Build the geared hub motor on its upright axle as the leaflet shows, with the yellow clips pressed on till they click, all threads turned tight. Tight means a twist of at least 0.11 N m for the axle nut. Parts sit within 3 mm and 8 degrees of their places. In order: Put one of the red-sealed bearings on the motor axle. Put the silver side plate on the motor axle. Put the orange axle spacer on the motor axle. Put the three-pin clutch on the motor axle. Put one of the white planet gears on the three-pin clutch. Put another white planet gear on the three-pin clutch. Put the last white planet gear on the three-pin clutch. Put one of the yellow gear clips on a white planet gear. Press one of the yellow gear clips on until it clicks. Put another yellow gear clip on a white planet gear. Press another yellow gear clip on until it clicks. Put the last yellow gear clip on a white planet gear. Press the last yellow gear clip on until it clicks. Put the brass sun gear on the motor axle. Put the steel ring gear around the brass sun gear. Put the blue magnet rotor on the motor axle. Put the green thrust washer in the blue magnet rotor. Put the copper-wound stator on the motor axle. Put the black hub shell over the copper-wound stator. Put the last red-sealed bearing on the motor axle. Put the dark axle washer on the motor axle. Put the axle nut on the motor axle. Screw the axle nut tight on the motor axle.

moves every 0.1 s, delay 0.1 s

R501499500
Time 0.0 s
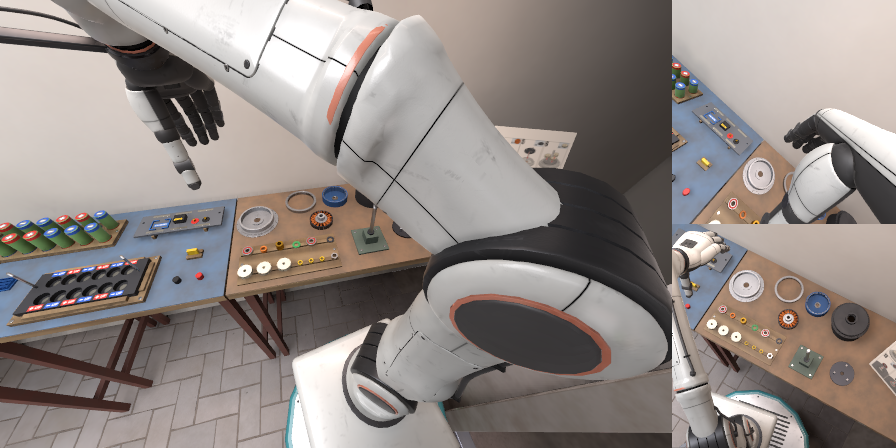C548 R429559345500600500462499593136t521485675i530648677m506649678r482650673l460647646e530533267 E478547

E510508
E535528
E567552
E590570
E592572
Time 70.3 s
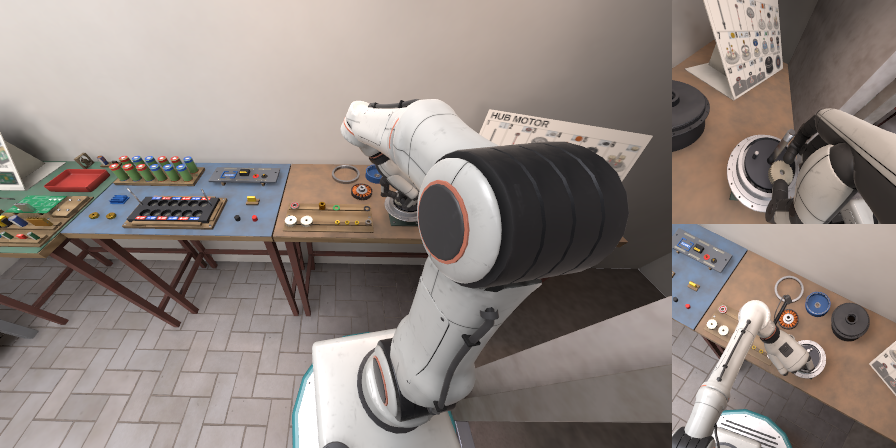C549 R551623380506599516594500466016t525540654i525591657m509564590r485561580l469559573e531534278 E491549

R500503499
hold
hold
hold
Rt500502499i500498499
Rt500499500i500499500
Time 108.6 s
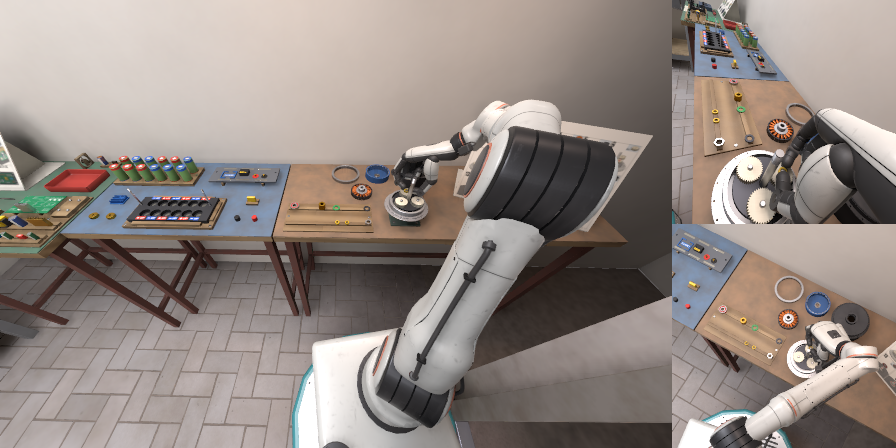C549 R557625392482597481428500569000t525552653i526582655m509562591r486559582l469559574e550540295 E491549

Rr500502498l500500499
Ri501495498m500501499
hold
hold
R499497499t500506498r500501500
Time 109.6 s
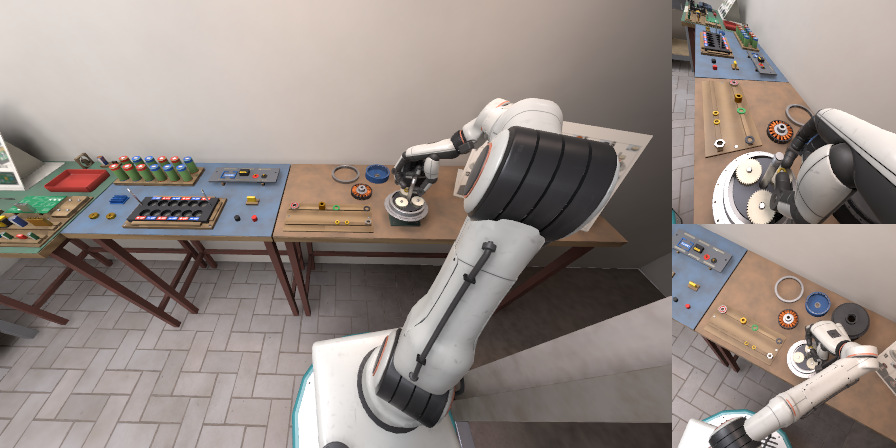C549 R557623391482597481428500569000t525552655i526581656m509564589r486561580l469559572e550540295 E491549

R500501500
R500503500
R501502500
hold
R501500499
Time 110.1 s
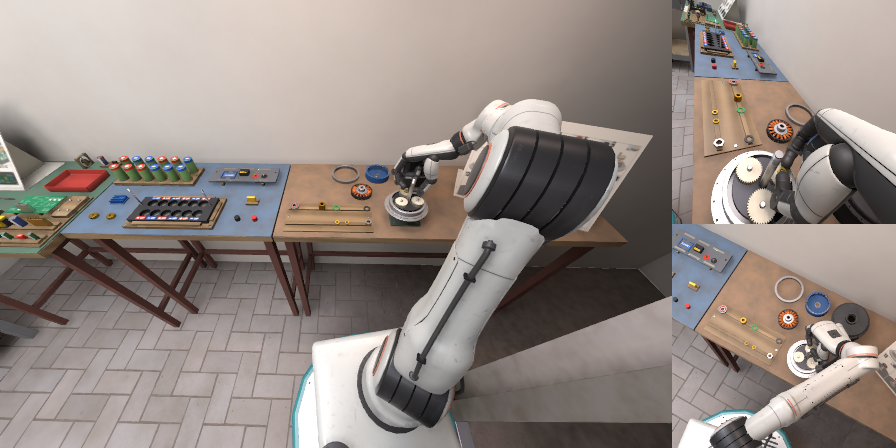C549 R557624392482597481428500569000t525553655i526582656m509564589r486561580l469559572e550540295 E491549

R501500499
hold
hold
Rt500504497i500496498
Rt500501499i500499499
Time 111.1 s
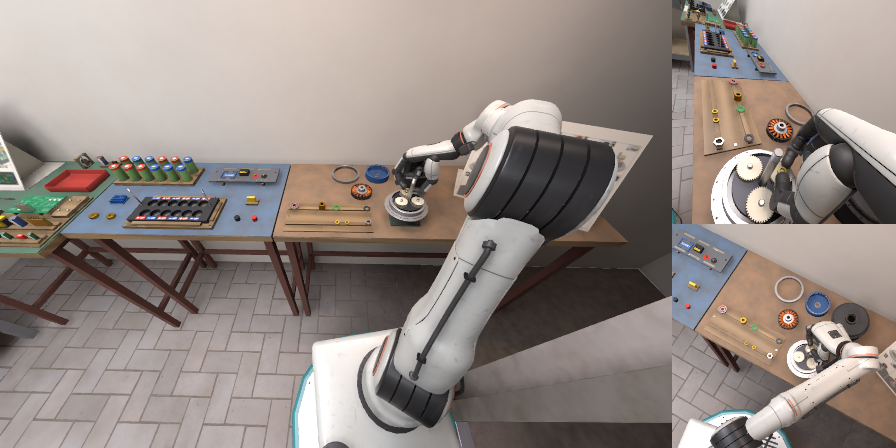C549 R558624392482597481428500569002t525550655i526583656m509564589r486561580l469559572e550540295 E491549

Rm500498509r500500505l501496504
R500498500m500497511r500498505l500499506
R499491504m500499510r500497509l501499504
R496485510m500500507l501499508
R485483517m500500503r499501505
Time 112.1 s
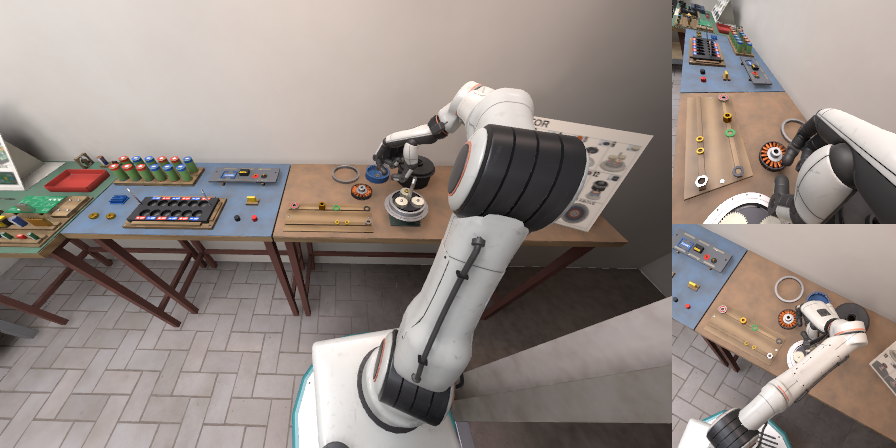C549 R540618401482596481430501571006t525547655i526586656m509562605r486557593l470555584e546540297 E491549

R456512476502518500500
R460515470501519500500l501500500
R464517464501519500500
R468519462501519500500
R473521460501519500500
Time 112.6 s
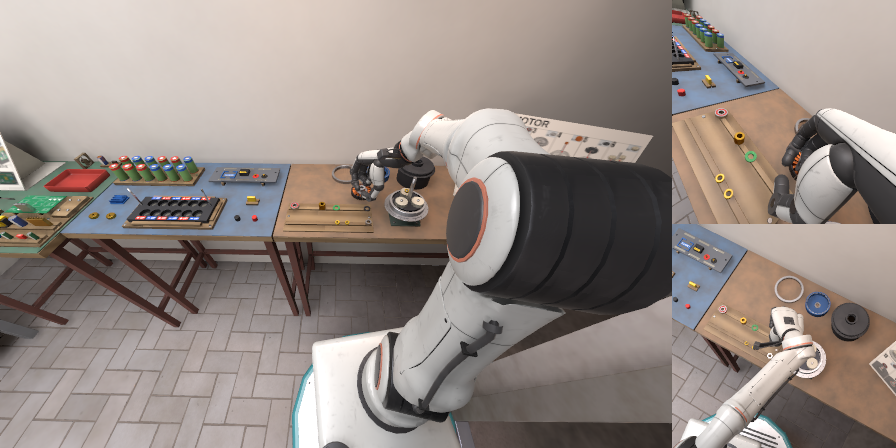C549 R517626387477597488457501590006t525547655i526586656m509562605r486557594l470555585e536533273 E491549

R477523460500518500500
R484523468500514500500
R492521481500509500500
R497513492500504500500
hold
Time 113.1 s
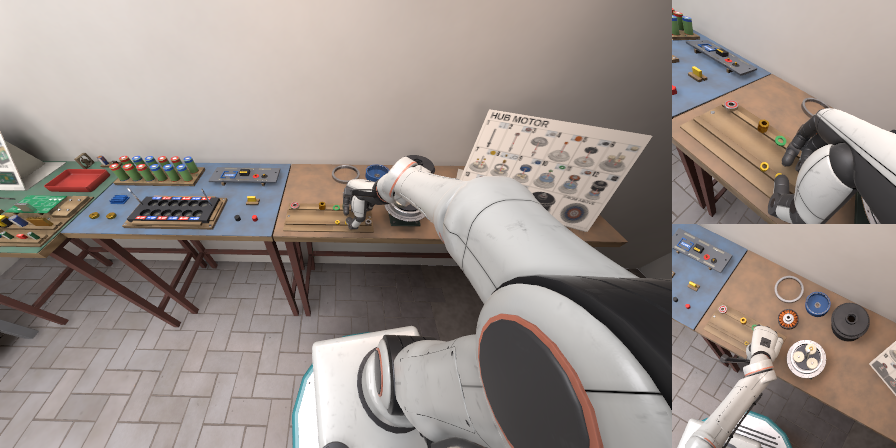C549 R508638372474596495482500598006t525547655i526586656m509562605r486557594l470555585e533533250 E491549

hold
hold
R501500499
hold
R500500500
R500503502
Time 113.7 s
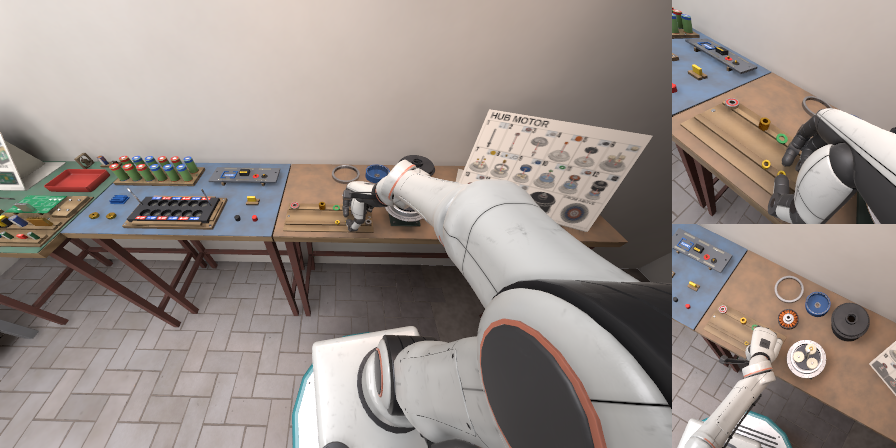C549 R508638371474597495482500598006t525547655i526586656m509562605r486557594l470555585e533533249 E491549

R501507503500501499500
R501509503
R500507501500500500500
R501504500
hold
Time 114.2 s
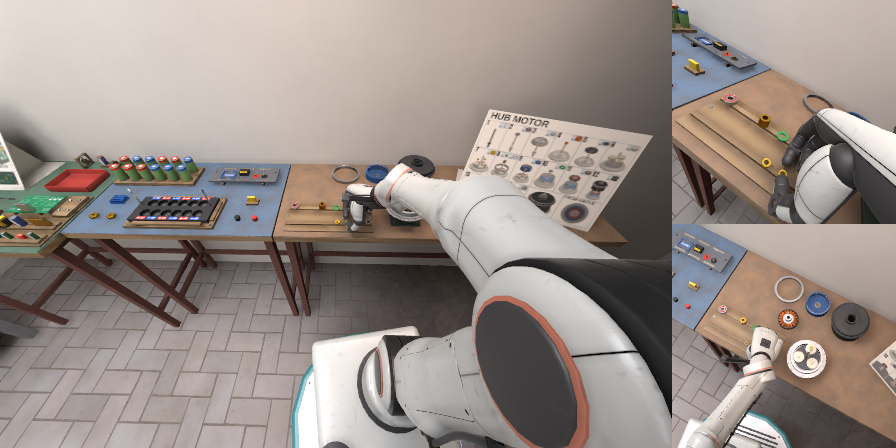C549 R508642372475597495482500598006t525547655i526586656m509562605r486557594l470555585e533533252 E491549

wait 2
Rt500505500i500496501
hold
Ri500495500
Rt500503500i501494500
Rt500503500
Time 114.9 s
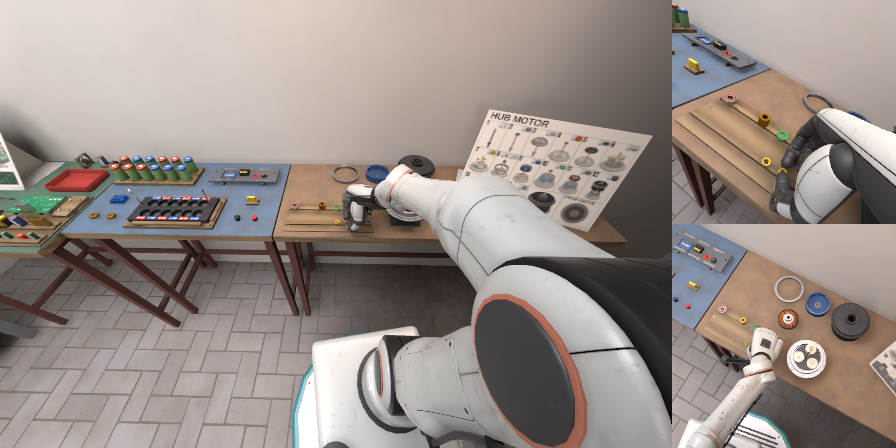C549 R508642372475597495482500598000t525551655i526582657m509562605r486557594l470555585e533533252 E491549

Rt500500499i500499499
Rt500502497i500498497m500500498r500500498l500500498
Rt501505497i501496497m500499495r500500496l501500496
Ri501495497r500500496
Rt501506498i501494498m500500495r500500496l501501496
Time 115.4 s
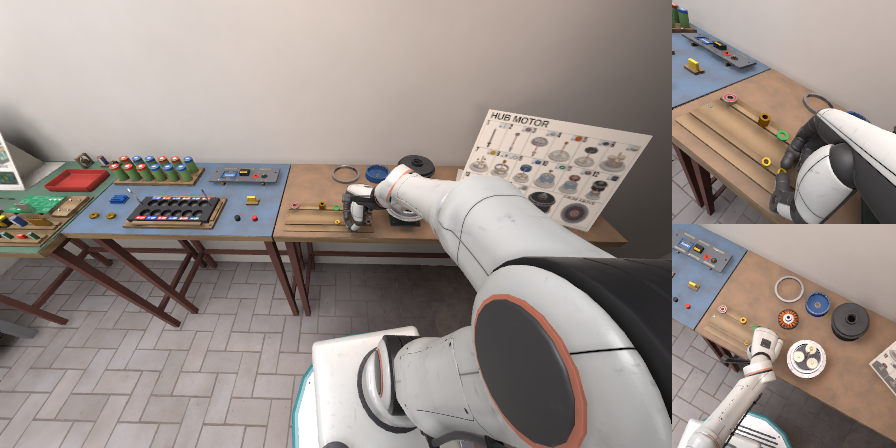C549 R508642372475597495482500598000t525551654i526580656m509562603r486557592l470555583e533533252 E491549

Rm500500495r500500496l501501496
Rm500500496r500501496
Rm500500496r500501496l500501497
R503492500500502500500t501507497m500500496r500501496l500501497
R507478500500505500500m500500496r500501496l500501497
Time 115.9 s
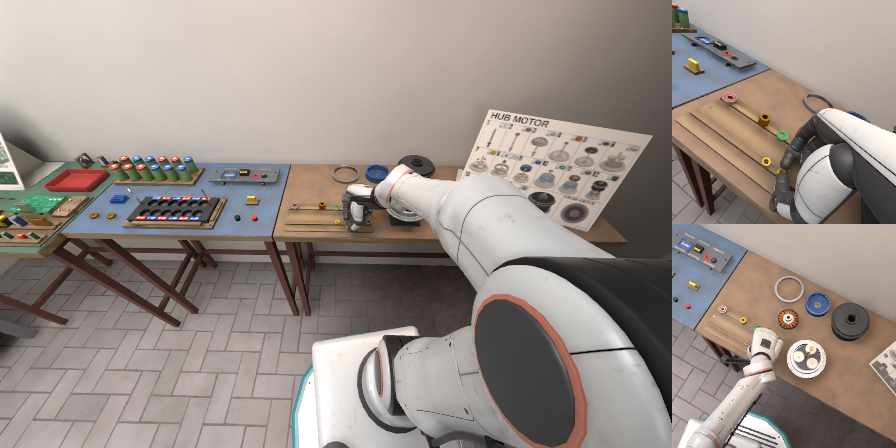C549 R508642372475597495482500598000t525551655i526579657m509561595r486558585l470557577e533533252 E491549

R517466501500509500500m500501496r500501496l500501497
R527460503500513500500
R535457504500516500500m500502498r499502498l500501498
R540458504499518499500
R543460505499519499500
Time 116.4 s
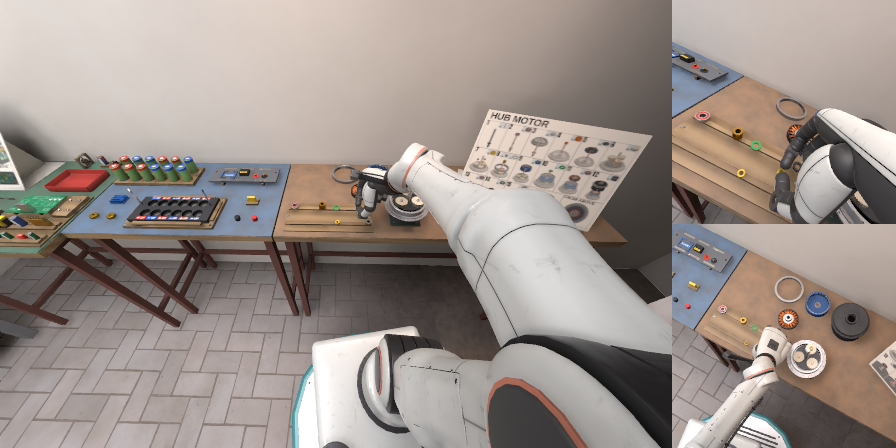C549 R519625374474596501502500600000t525551655i526580657m509563590r486559580l469559573e531535241 E491549

R544462505499520499500
R544465505499519499500
R546466506499520499500
R548470506499520498500
R548475505499519498500
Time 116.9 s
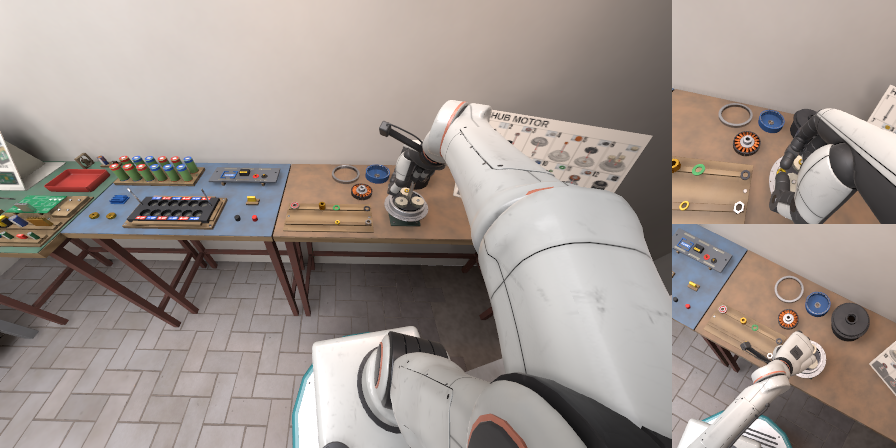C549 R542605377475596510538501593000t525551655i526580657m509564589r486560580l469559572e527536238 E491549

R545486505500517499500
R538502505500514499500
R526520503499514498500
R513537501499515498500
R503544499500514499500
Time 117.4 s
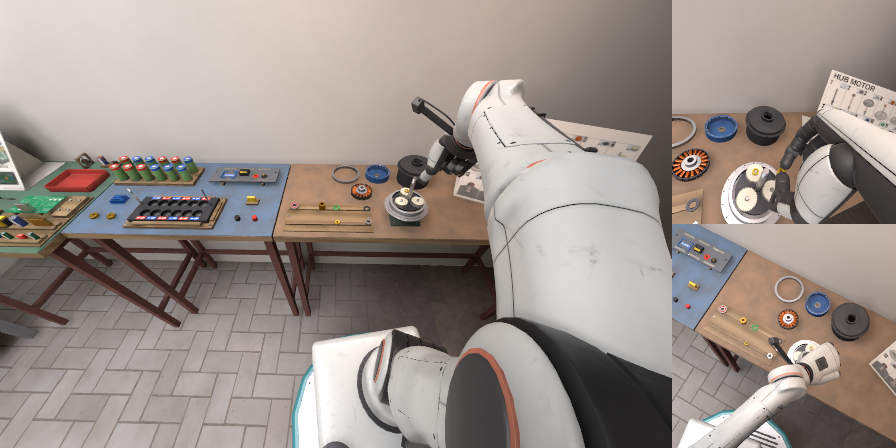C549 R564602380479596516564501577000t525551655i526580657m509564589r486560580l469559572e526535243 E491549

R499542499500512499500
R499528499500507498500
R500514500500503499500
R500503500
hold
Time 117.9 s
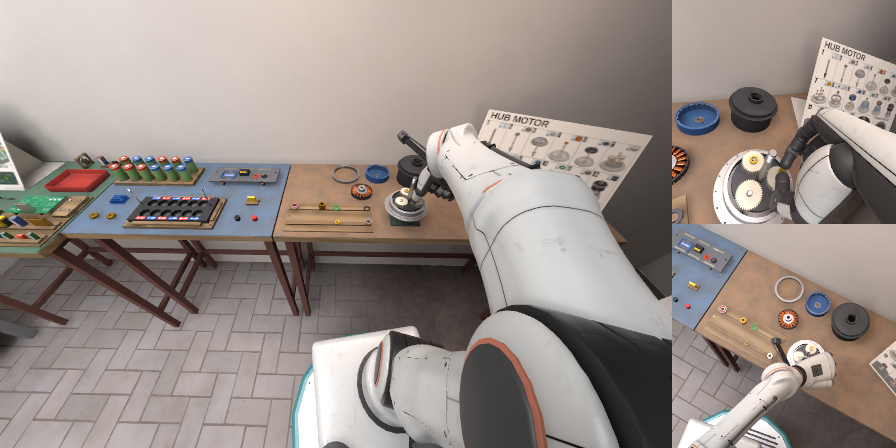C549 R564619380483597519576501565000t525551655i526580657m509564589r486560580l469559572e529534245 E491549

hold
hold
hold
R501500500
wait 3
R500505500
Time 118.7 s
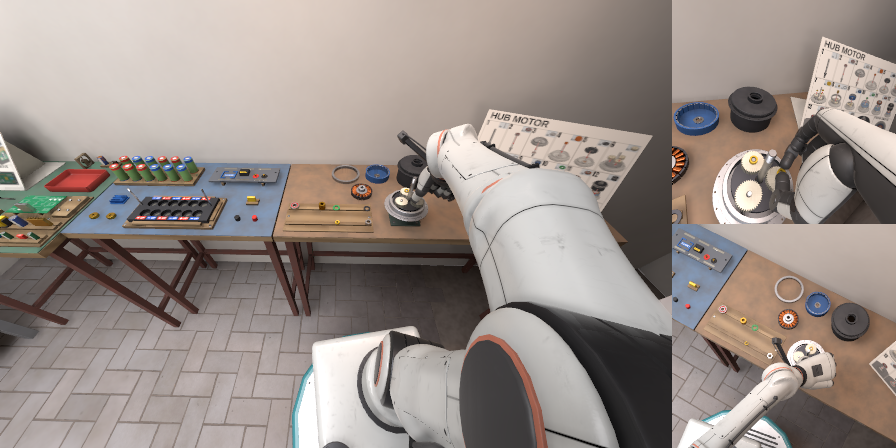C549 R565619380483597519576501565000t525551655i526580657m509564589r486560580l469559572e529534245 E491549

R501510501
R501511501
R501508500
R500504500
hold
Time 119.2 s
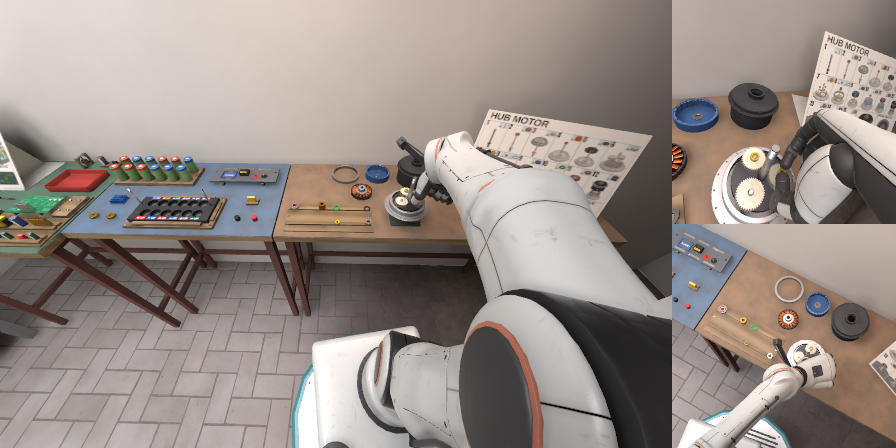C549 R565623380483597519576501565000t525551655i526580657m509564589r486560580l469559572e529534247 E491549

R500501500500500499500
hold
hold
Rt501505498i500496498
Rt500502499i500498499
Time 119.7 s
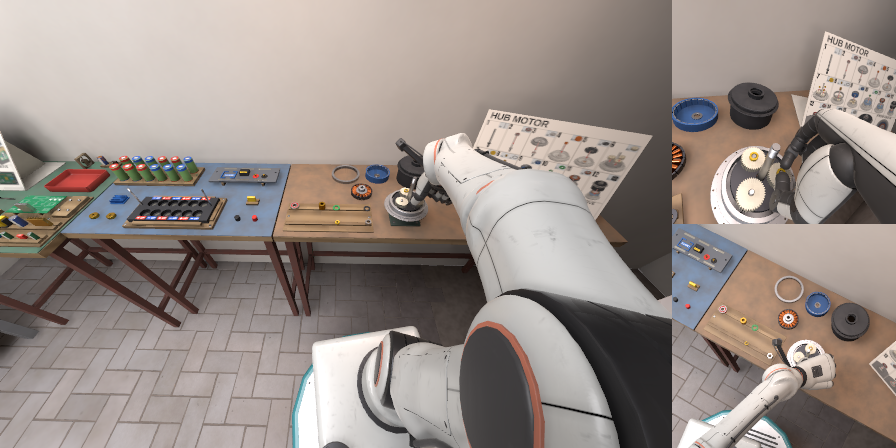C549 R565623380484597519576500565000t525551655i526580657m509564589r486560580l469559572e529534247 E491549

Rt500499500i500501500
Rt500498500i500502500
Rt500497500i500503500
hold
R500499500t500499500i500503500m500499506r500500504l501498504
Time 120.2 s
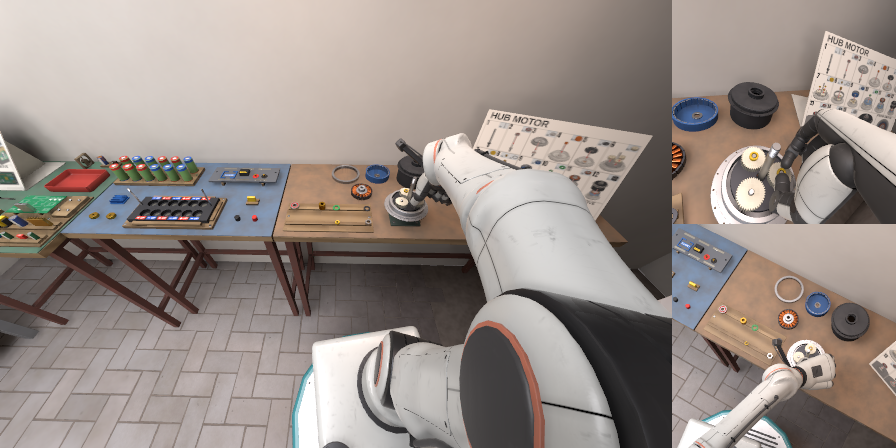C549 R565624380484597519576500565003t525549655i526582657m509564589r486560580l469559572e529534247 E491549

Rt500501500m500499508r500498505l500498505
Rm500500508r500496506l501498508
R500497500m499500508r500498507l501499506
R500495500499500501500m499499507r500500506l500500504
R499496502494500501500m500500503r500501505l500500502
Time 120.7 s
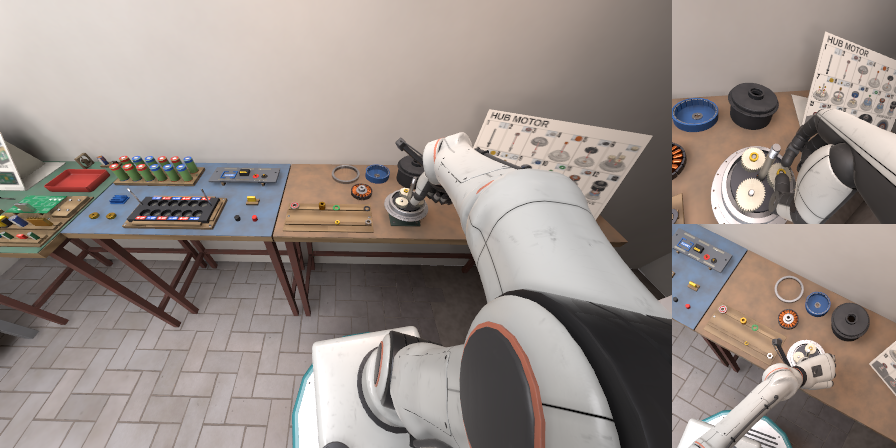C549 R565623381484597519576500565003t525549655i526585657m509562601r486557589l469556581e529534247 E491549

R498498503491499501500m500500503r500500503l501500502
R498500503493499501500r500500503l501500502
Rl501500502
Rm500500501l500499501
hold
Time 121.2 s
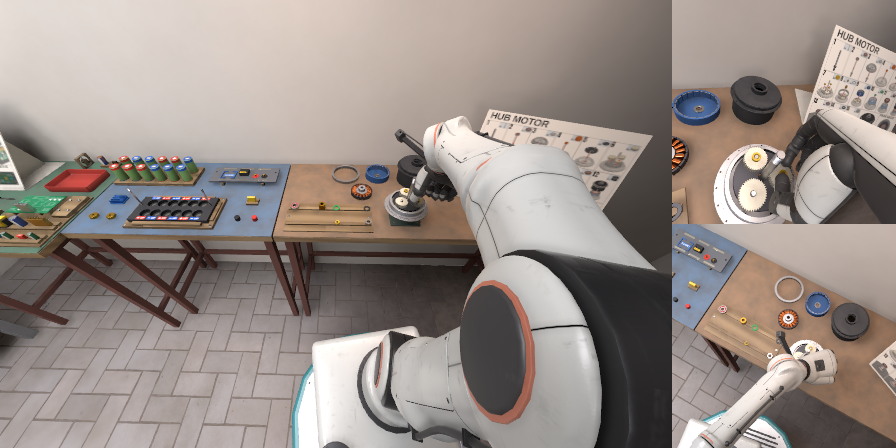C549 R564622381482598509576508565003t525549655i526585657m509562605r486557594l470556584e531533252 E491549

Rt500503500i500496500
Rt500505500i500494500
R501500499
Rt500504500i501494499
R500500500t500503500i501494499
Rt500503500i500499499
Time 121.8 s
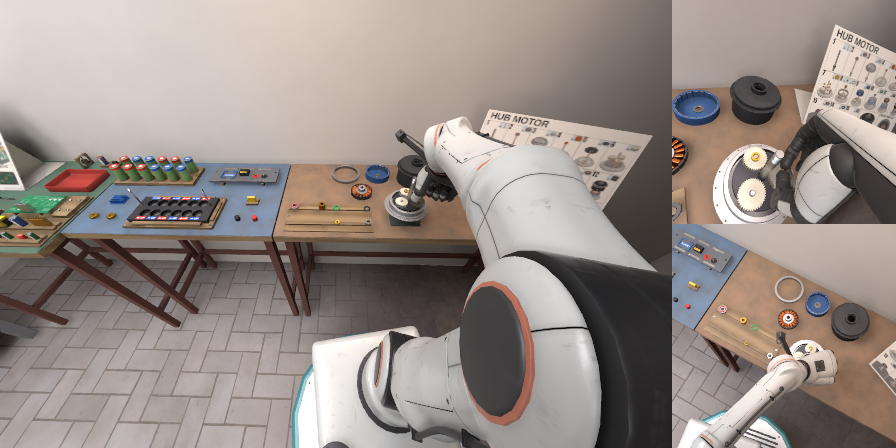C549 R564622381482598510576508565000t525554655i526579657m509562605r486557594l469555584e531533252 E491549

Rt500504500
Rt500502499i500497499r500500499l501500500
R500501499t501506496i502491496m500500496r500500496l501501497
R502504499t502511493i503486493m500499495r500500496l501501496
R503506498t502513493i503486492m500500495r500500496l501501496
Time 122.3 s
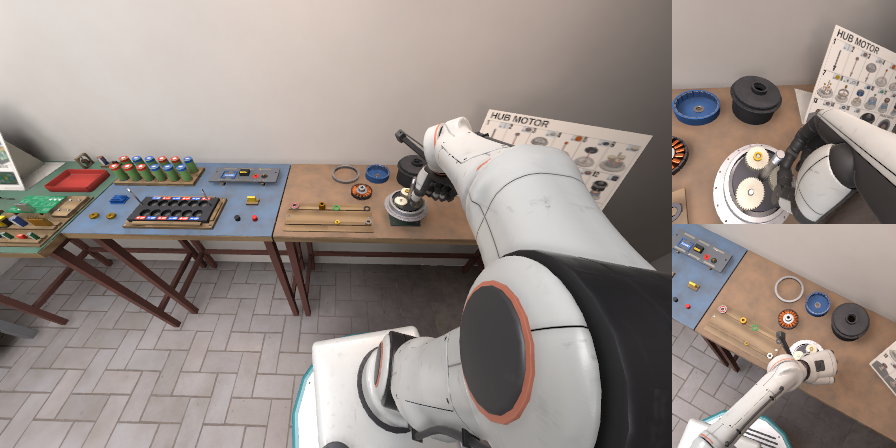C549 R564623381482598510576508565000t525558654i527575656m509562604r486557593l470556583e531533252 E491549

R503509498t501510495i501489494m500500495r500500496l501501496
R501510498t502511494i502488493m500500496r500500496
R500513499t502512494m500500496r500501496l500501497
R498516500t500509496i500491496m500500496r500501496l500501497
R497519500t500507498i500494498m500501496l500501497
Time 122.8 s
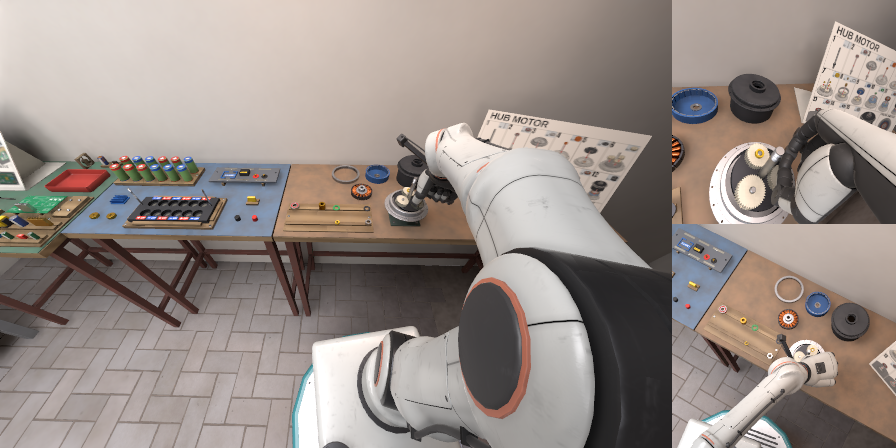C549 R566625381482598510576507565000t525558653i528573654m509562596r486557586l470557577e531533253 E491549

R496522500t500504500i500496500m500501498r499502498l500500499
R496523499t501505500m500500501r499501500l500500501
Rt501506500i501495500m500500502r500501501
Rt501507500m500500502
Ri501494499l501499501
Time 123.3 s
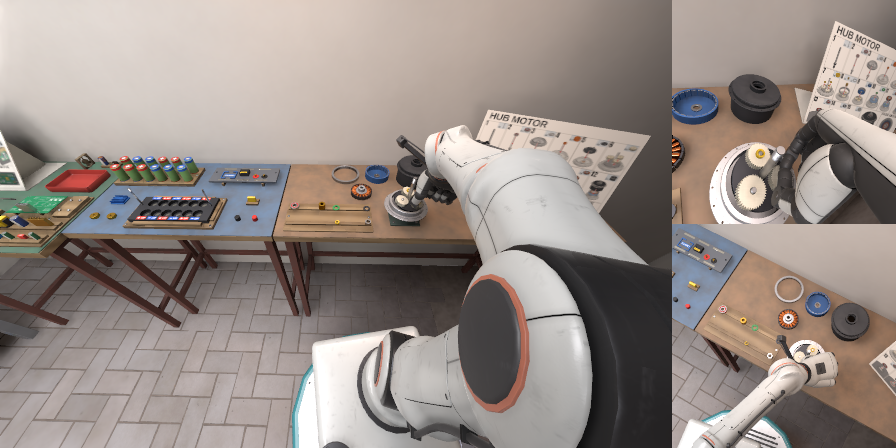C549 R565625382482598511575507565000t525557651i527573653m509562594r486559584l469558576e531533253 E491549

R496521500t501508499
R497516499m500500499l501500500
R498511498r499500499
R499505498t501508498i501493498l500501499
R498500499m500500499r500501498
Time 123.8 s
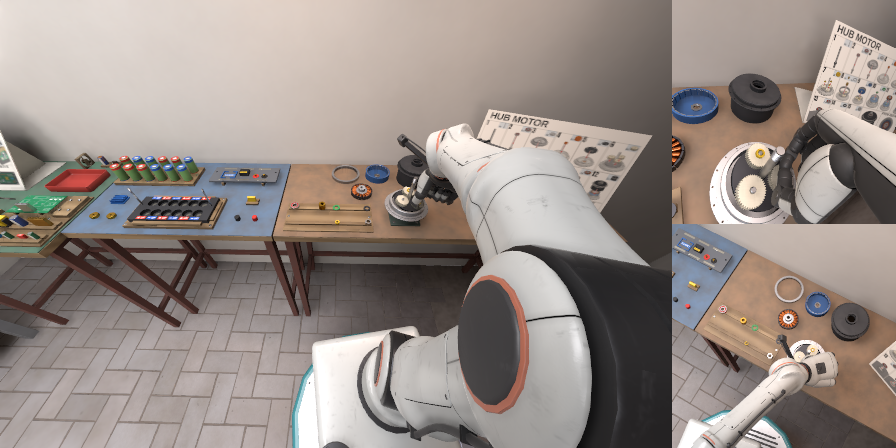C549 R566625381481598510575508565000t525557652i528573654m509563594r486559584l470558576e530533253 E491549

R497496500t501508496m500501498l500500499
R496493501t500506497i500495497m500501496r500501497l500501497
R497494501t500501499i499500500m500501496r499501496
Rt499497500i499503501m500501496l500501497
Ri500503501m500500501r500500501l501500501
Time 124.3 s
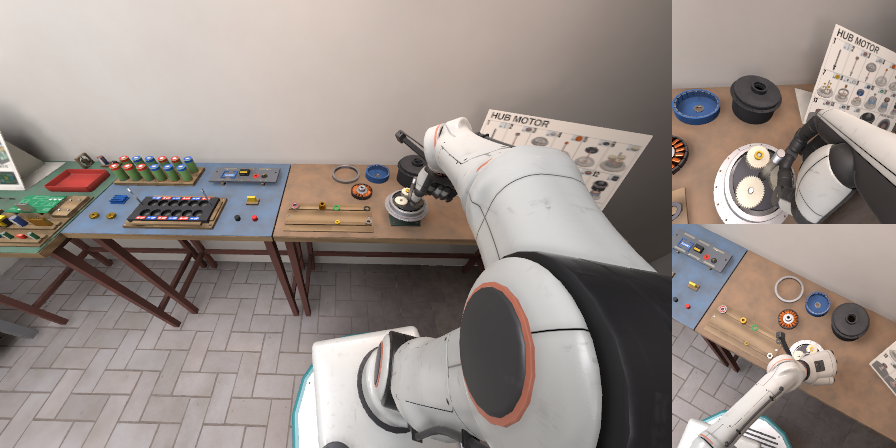C549 R564623381482598509576508565000t524557653i527574655m509564589r485561580l469559573e531533252 E491549

Rm500499504r500499503l501499503
R500500500501500500500t500502499i500498499m500499506l501499502
R500498497506501499500t501500500i499500500m500499506r500499503l501499502
R499497494510501499500t500495501i498507501m500499508l502496505
R499499494507500499500t500491502i498512501m500500504r500498509l500499504
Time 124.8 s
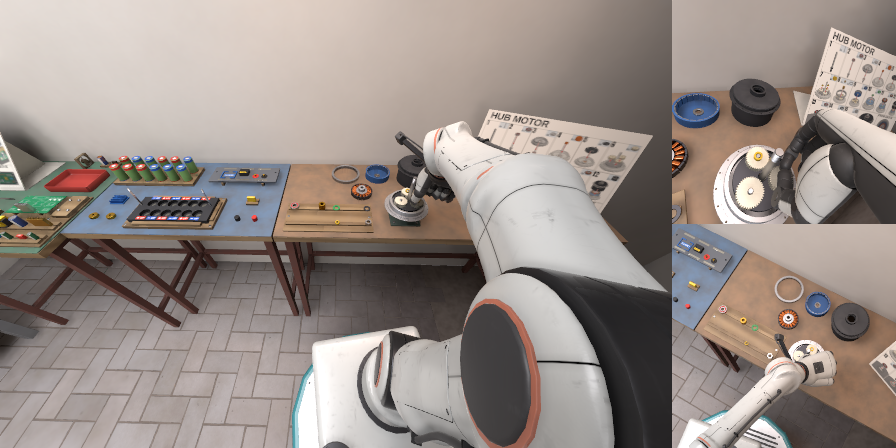C549 R564622380483597515576503565000t524555653i527576656m509562596r486559583l469558576e530534249 E491549

R500502498i499510501m500500503l501497505
R501505500m500500503r500499507l500500502
R501507500500501500500l501500502
R500505500m500500503r500500502l501500503
Rm500500503
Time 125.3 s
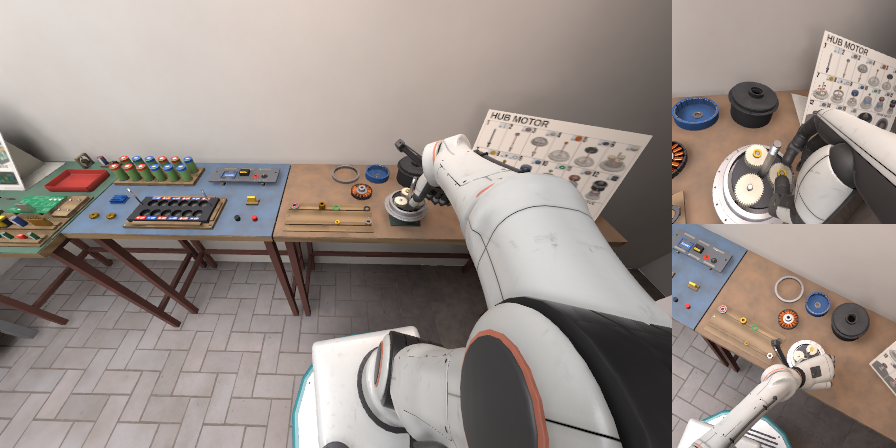C549 R564624380484597519577500564007t524546654i525588657m509562602r486557593l470555582e529534246 E491549

Rl500500502
Rt500501500m500500502
Rt501502500i500499500
Rt500504500i500497500
Rt500504500
Rt500503500i500496500
Rt500498500i500496500
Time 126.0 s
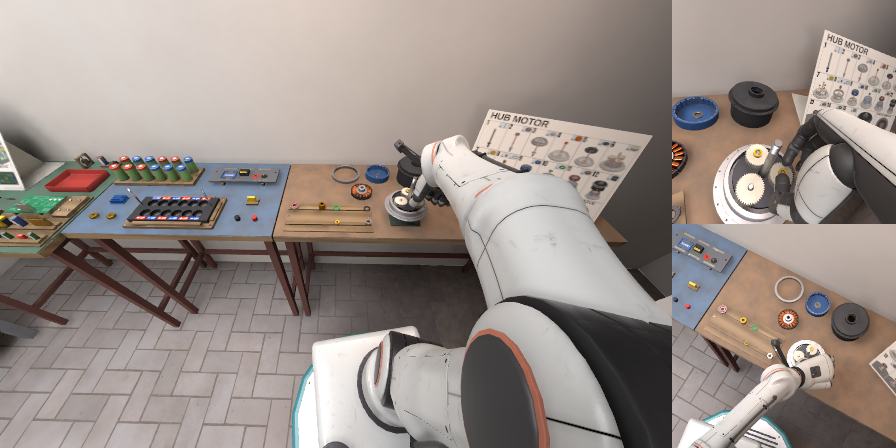C549 R564624380484597519577500564003t524550655i525586657m509562605r486557594l469555584e529534246 E491549

hold
Ri500496500
hold
Ri501496500
Rt500502500i500500499
